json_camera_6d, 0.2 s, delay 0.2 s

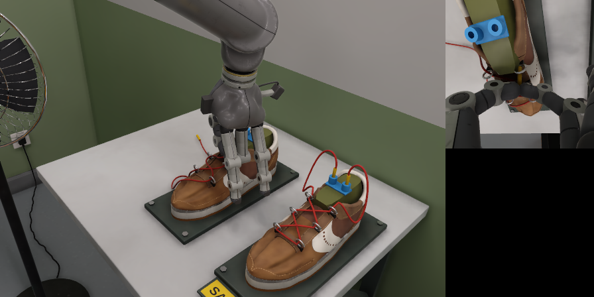R 8 15 794, -10 76 64, 41 62 -67, 0, tips 0 -11 159, 30 106 171, 0 8 161, -30 106 170. Camera 551, 3 -84 -54
{"arm": {"position": [0.008, 0.015, 0.794], "rotation": [0.907, -0.192, 0.375, 0.409, 0.622, -0.668], "gripper": 0.000, "thumb": [0.000, -0.011, 0.159], "index": [0.030, 0.106, 0.171], "middle": [0.000, 0.008, 0.161], "ring": [-0.030, 0.106, 0.170]}}

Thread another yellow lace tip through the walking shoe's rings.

{"arm": {"position": [0.018, 0.016, 0.800], "rotation": [0.900, -0.370, 0.229, 0.428, 0.660, -0.617], "gripper": 0.000, "thumb": [0.000, -0.007, 0.156], "index": [0.030, 0.110, 0.168], "middle": [0.000, 0.002, 0.157], "ring": [-0.030, 0.110, 0.168]}}
